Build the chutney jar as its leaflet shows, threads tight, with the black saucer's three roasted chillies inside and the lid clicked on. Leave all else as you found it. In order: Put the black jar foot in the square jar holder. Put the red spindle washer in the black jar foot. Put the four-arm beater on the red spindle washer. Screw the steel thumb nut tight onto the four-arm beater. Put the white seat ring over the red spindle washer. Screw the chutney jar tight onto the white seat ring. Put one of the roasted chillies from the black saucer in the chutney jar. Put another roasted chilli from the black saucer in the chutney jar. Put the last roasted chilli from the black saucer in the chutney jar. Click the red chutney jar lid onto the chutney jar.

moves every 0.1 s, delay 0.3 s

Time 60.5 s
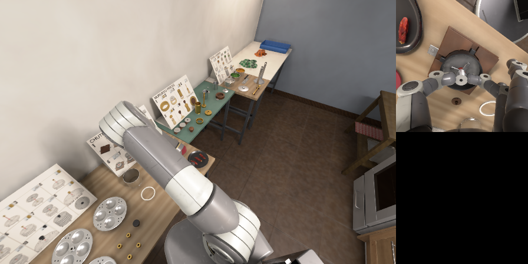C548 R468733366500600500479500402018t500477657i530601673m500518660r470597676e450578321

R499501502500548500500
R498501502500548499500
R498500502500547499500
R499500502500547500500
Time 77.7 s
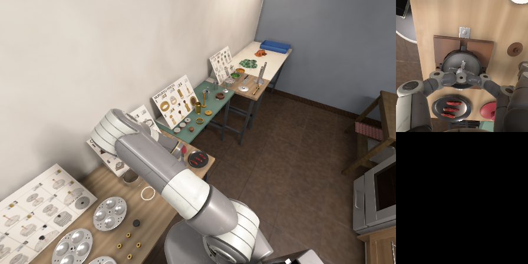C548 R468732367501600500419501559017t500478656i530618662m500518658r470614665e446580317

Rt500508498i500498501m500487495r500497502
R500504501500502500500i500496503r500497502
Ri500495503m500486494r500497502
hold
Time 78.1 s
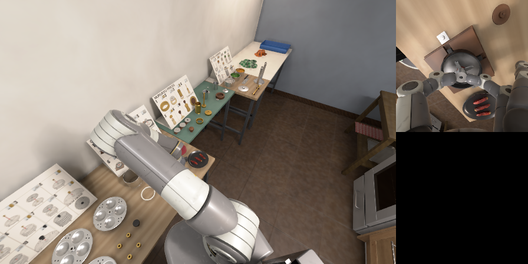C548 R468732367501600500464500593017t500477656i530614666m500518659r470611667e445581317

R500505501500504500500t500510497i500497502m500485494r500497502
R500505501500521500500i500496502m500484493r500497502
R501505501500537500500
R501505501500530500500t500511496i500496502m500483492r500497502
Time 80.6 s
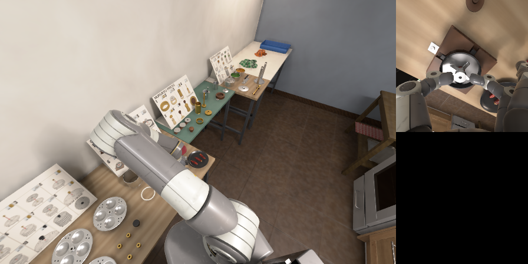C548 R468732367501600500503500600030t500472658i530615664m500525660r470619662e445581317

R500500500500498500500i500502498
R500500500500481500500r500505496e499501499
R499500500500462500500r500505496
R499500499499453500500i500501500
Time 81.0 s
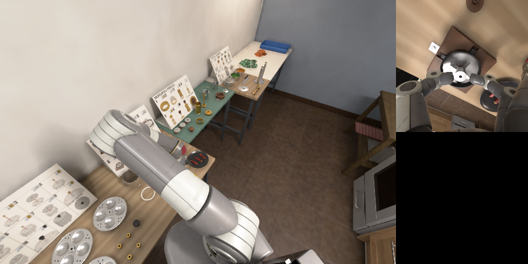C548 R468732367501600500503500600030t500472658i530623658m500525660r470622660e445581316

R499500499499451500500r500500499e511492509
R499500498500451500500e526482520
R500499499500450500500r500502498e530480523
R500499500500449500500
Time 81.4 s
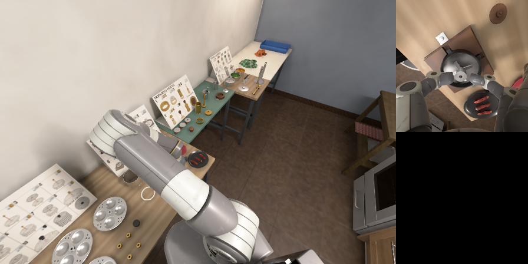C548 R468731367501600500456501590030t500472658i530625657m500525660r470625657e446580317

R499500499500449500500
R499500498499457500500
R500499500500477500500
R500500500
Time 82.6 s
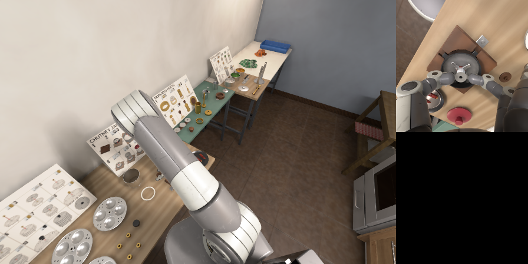C548 R467731366501600500400501494024t500475658i530625657m500522660r470622659e458572326

Rt500503498i500499501m500496498r500502498
Ri500497502r500500499
R501501500t500506499i500496503m500496498r500499500
R500503500t500505499i500497503
R500504500i500496504r500502498
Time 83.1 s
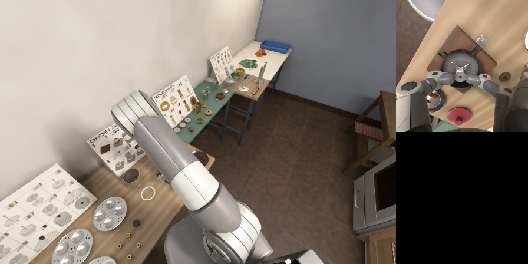C548 R467731366501600500400501494019t500475658i530625657m500517660r470621660e458572326

R499506500i500496504
R499507500499508500500i500498501m500495498e501505505
R499506500500528500500
R499505501500545500500
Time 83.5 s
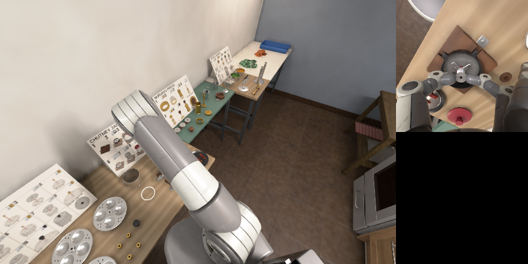C548 R467732366501600500400501495018t500476657i530621660m500518660r470616665e458573327

R499505500500551500500i500499501
R500503501500544500500i500497503m500494498r500504497
R500502501500524501500i500496503m500493497r500503497
R499502500
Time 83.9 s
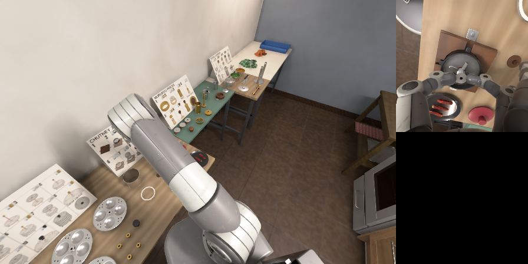C548 R468733367501600500409501541018t500477657i530619662m500518659r470616665e456574325

Rt500505498i500498501m500490496r500501499
Rt500506498i500497502r500495503
R499502500500508500500m500489495r500493505
R499502500500528500500t500507498i500496503m500488495
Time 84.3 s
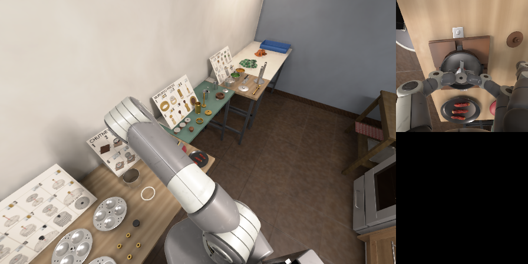C548 R468733367500600500425501567019t500476657i530614665m500519660r470618663e453576324

R499502500500536500500m500487494r500496503
R498501499500523500500
Rt500508497i500497502m500487494r500497502
R498501500
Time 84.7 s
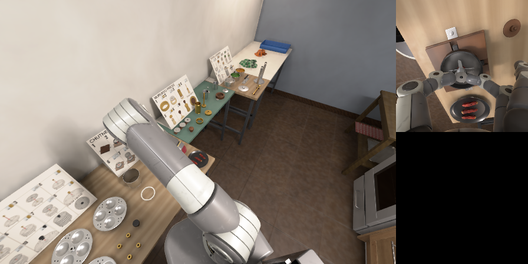C548 R468733367500600499445501583018t500476657i530611667m500517659r470612667e452577323

Rt500509496i500497502m500486493r500497502
Rt500506498i500499501m500491496r500499501
Rt500501500i500501499m500498500r500501499
Rt500499500m500501500
Rt500497500m500502500
Rt500496500m500503500
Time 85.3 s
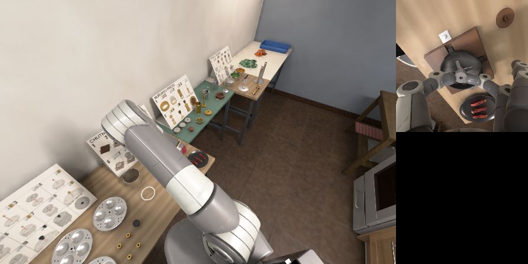C548 R468733367500600499456501590018t500476657i530608670m500517659r470608670e451577323

Rt500495500i500503498m500506500r500503498
Ri500509494m500506500r500509494
Rt500499500i500511492r500511493
Rt500501500i500511492r500510492
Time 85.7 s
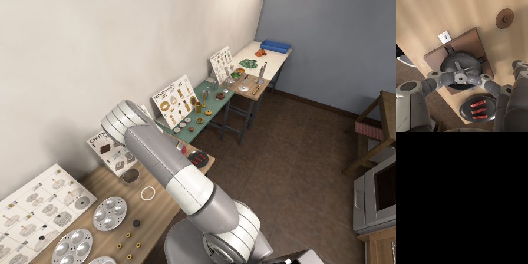C548 R468733367500600499456501590024t500473658i530609668m500520660r470609668e451577322

Ri500507494r500507494
R500500500500498500500i500505496
R500499500500493500500r500503497
R500497500500489500500i500504496
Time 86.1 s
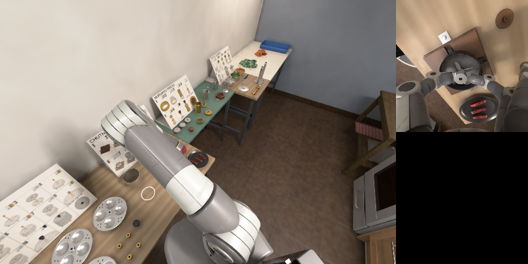C548 R468733367500600499456501590031t500471658i530620661m500525660r470620661e451577322

R500496500500485500500i500502498r500501499
R500497501500483500500e506494502
R500497501500483500500i500503497
R500497500500484500500
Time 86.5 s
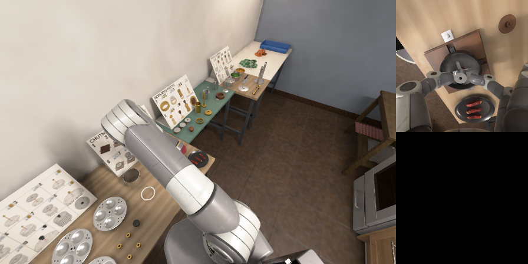C548 R468732367500600499445501584030t500472658i530624658m500525660r470624657e452577322

R500497500500487500500
R500498500500491500500
hold
hold
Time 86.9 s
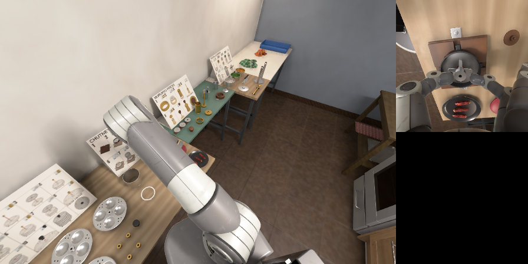C548 R467731367500600500428500569030t500472658i530622659m500525660r470624657e454574323

R500500500500500500500
hold
R500500499
R500501498
R500502497
hold
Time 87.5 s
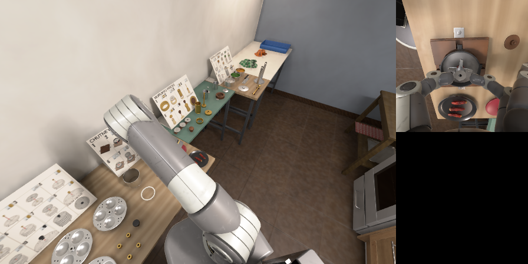C548 R468730367500600500422500563030t500472658i530622659m500525660r470624657e454574323

hold
hold
Rt500505500i500502498m500495500
hold
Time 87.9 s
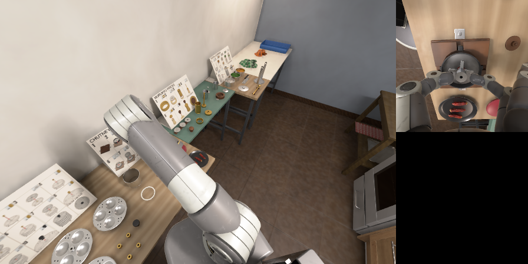C548 R467731366500600500422500563030t500472658i530622659m500525660r470624657e454574323

hold
Rt500503500m500495500
Rt500498500m500495500
hold
Rt500502499i500502498m500496498r500499502
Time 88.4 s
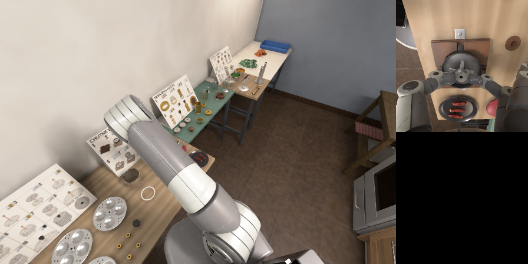C548 R468731366500600500422500563022t500476658i530622660m500521660r470624657e454574323

Ri500501499r500497503
R500501500t500505499i500500499m500496498r500495504
R500503500i500499500r500493505
R500504500r500494505
R500506500
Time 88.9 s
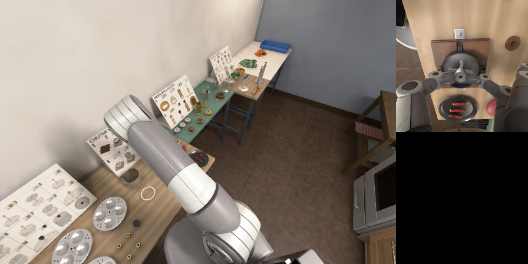C548 R467731366500600500422500563019t500475658i530620661m500518660r470624658e454574323

R500507501500506500500
R500506501500520500500
R500505501500526500500
R499505501500516500500
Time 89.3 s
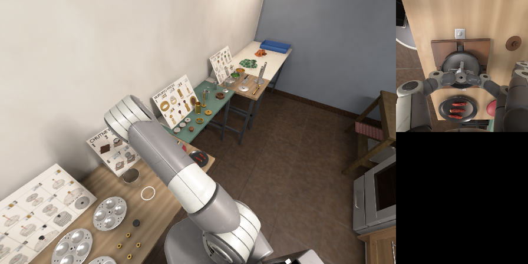C548 R467732366500600500422500563018t500477657i530614666m500518659r470617663e454574324

Rm500494499
hold
Rt500504500i500505496m500493498r500498501
R499504500500502500500
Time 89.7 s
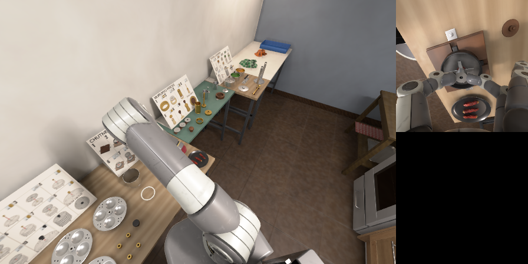C548 R468732366500600500442501581018t500477656i530614666m500519659r470616664e452576323

R499504500500507500500t500505500i500504497m500491497r500497502
R499504500500510500500
R499504500500509500500t500505499i500501499m500490496r500497502
R499503500500507500500
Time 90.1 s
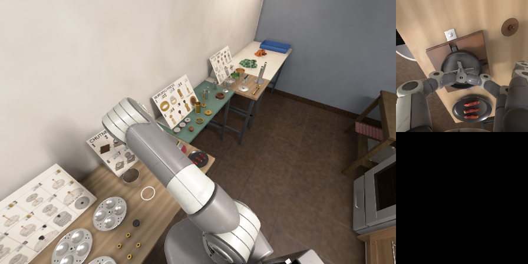C548 R468732366500600500443501582018t500477656i530615665m500518659r470614665e452576323

R499503500500506501500t500506498m500489495r500497502
R499503500500505501500t500507498i500497502m500488495r500497502
Ri500496503
Ri500495503m500487494r500497502
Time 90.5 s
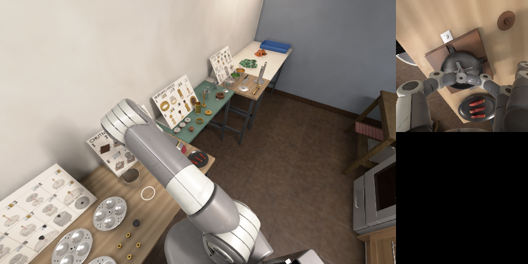C548 R468732366500600500453501588017t500477656i530617664m500518659r470612667e452576322

Rt500508498i500496503m500486494
Ri500496502m500486493r500497502
Rt500505498i500498501m500491496r500499501
Rt500501500i500501499m500498500r500501499
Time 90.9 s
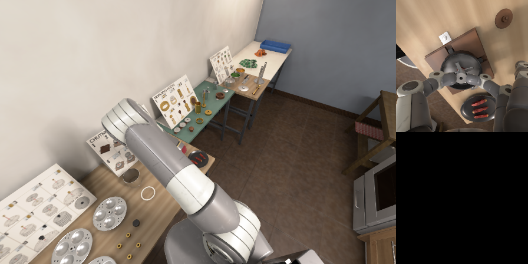C548 R468732366500600499457500590017t500477656i530612667m500518659r470608669e452576323

Rt500499500i500503498m500501500
Rt500497500m500502500
Rt500496500m500503500
Rt500496501m500503500
Rm500503500
Rt500499500i500504497m500504500r500506497
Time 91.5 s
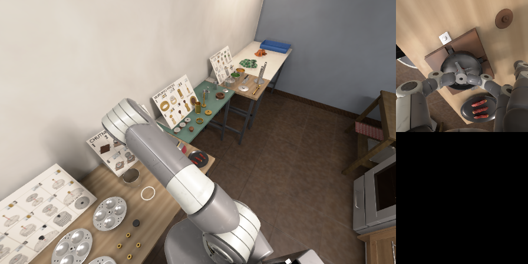C548 R468733366500600499457500590021t500475656i530612667m500520659r470608669e452576323

Rt500500501i500508494m500503501r500510493
Ri500510492r500512491
R500498500t500500501i500509493r500509492
R500494500m500501500r500507494
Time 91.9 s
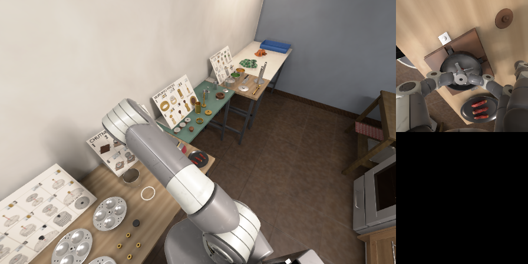C548 R468733366500600499458500591028t500472657i530613666m500524659r470612667e452577323

R500493500m500501500
R500496500i500501499
Rr500501499
Rr500501499
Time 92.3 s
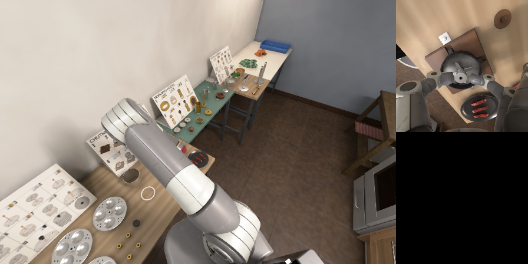C548 R468732366500600500458500591029t500472658i530623658m500525660r470622659e452576322

hold
R501499500
hold
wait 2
Rt500505500m500495500
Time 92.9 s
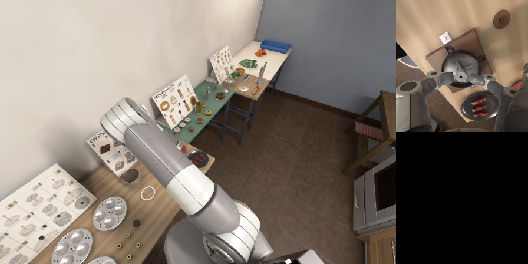C548 R468731366500600500458500591030t500472658i530624657m500525660r470624657e452575322

hold
hold
Rt500503500m500495500
Rt500503500m500495500
Rt500498500m500495500
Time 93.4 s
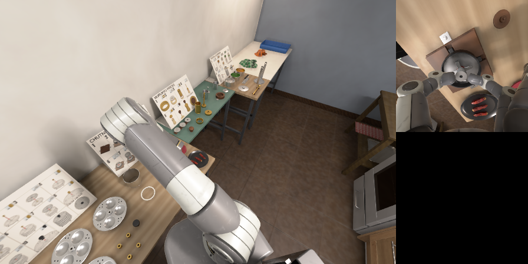C548 R468731366500600500458500591022t500476658i530624657m500522660r470624657e452575322

Rm500495500
Rt500502499i500499501m500495498r500499501
R501502500i500496503r500497503
R501505499t500505499i500495505m500496498r500496504
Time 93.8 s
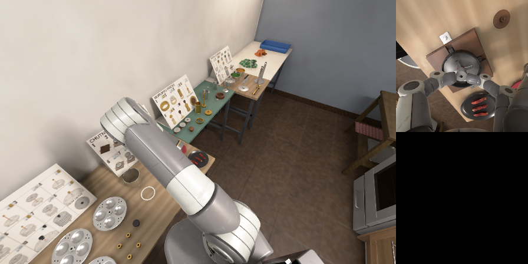C548 R468730366500600500458500591017t500477658i530624657m500517660r470624657e452575322

R501509499i500495504m500495498r500495504
R500512500i500496503r500495504
R500513500500503499500
R500512501500511499500i500498501r500498502
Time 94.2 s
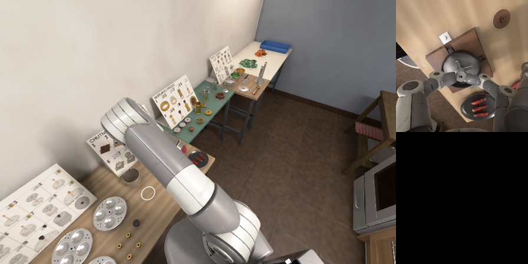C548 R468731367500600500458500591016t500477657i530621660m500517659r470622660e452575322

R500511501500518500500t500504500i500498502m500493499r500497502
R500507501500520500500
R500503501500520500500t500506498i500497502m500491497r500497502
R500503500500519500500t500507498i500497502m500490497r500498502
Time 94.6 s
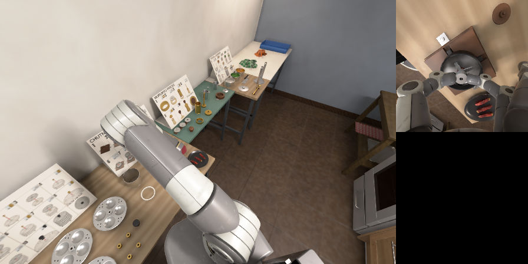C548 R468733366500600500468501595018t500477657i530617663m500518659r470618663e451577322

R500503500500515500500i500497502m500489496r500497502
Rt500508498i500498502m500488496r500497502
Rt500508497i500497502m500487494r500497502
R498503500500501500500
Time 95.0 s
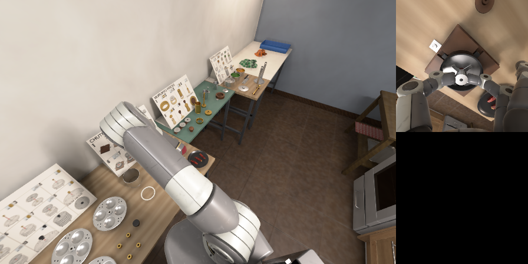C548 R468734367500600500496500600019t500477657i530614666m500519660r470614665e450578322

Rt500509497i500497502m500485493r500497502
Rt500505498i500499500m500491496r500499501
Rt500501500i500501499m500498500r500501500
Rt500499500i500502499m500501500r500502499
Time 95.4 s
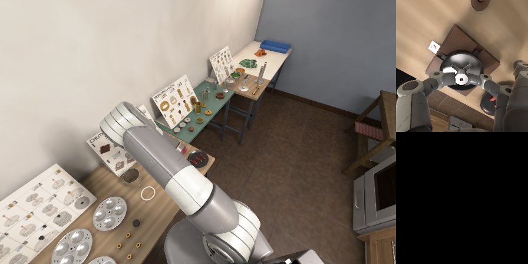C548 R468734366500600500499500600018t500477657i530611668m500519660r470611667e450579322

Rt500497500m500502500
Rt500496500m500503500r500501499
Rt500496500m500503500r500500499
R500500500t500497500m500503500
Rt500499500i500504497m500503500r500504497
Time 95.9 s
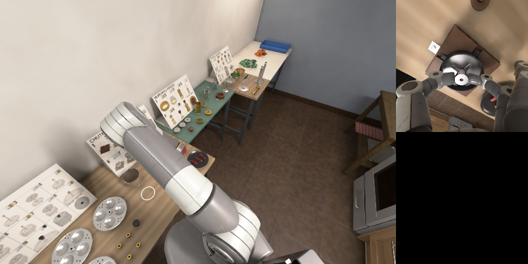C548 R468734366500600500500500600022t500475657i530612667m500521660r470612668e450579322

Rt500500501i500508494r500509494
Ri500510492r500510493
Ri500508493r500507494
Ri500506495r500504496
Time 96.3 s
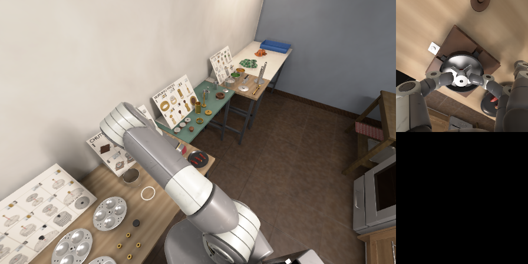C548 R468735366500600500500500600029t500472657i530612667m500524660r470612667e450579322

Rr500503497
hold
hold
R500485500
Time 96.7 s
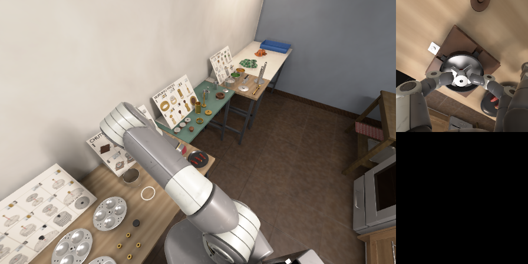C548 R468735366500600500500500600030t500472658i530622659m500525660r470621660e450579322

R499470499501497500500r500505496
R495468495502487501500
R491475491504475502500
R488485490505469502500r500501499e516475494
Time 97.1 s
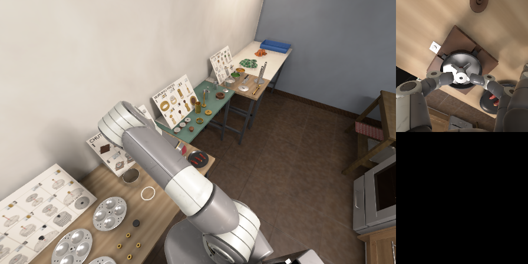C548 R468732366500600500500500600030t500472658i530624657m500525660r470621661e450577320

R488494489505468502500e520479503
R489497489505469501500e518484505
R489497490505471500500e515487503
R488497490505472500500e514489503
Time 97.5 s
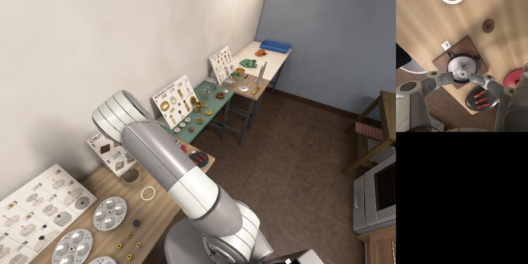C548 R464721363496600506462493592030t500472658i530624657m500525660r470625657e455565315

R489498490505471500500e510492502
R490499490505471499500e498497493
R488498490505469498500e490500485
R486498488505466497500e486501481
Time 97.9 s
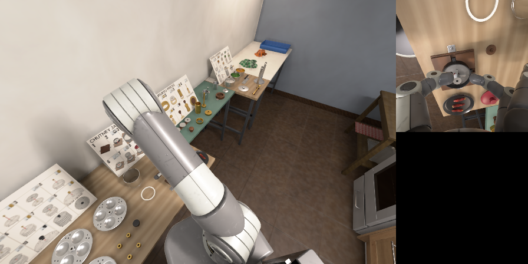C548 R459720359492599510430487570030t500472658i530624657m500525660r470625657e463559317

R486499488505465497500e484502479
R486500489505464497500e482504478
R486500489505464496500e483504478
R486500488505464496500e484504478
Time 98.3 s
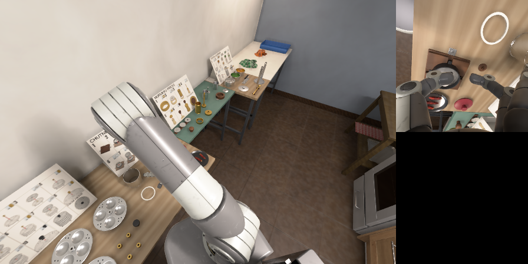C548 R453719354489598514403486521030t500472658i530624657m500525660r470625657e460558311

R486501488504464495500e485505478
R486501488504465495500e486506479
R485502489503465495500e487507480
R485504489503465495500
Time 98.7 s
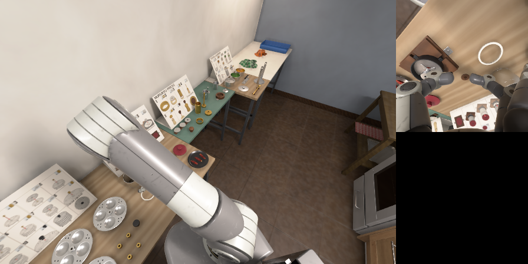C548 R447719349487598514406492466030t500472658i530624657m500525660r470625657e452560302

R485505489503465495500
R485506489502465494500
R486508488501464494500
R486509489500464494500e486514485
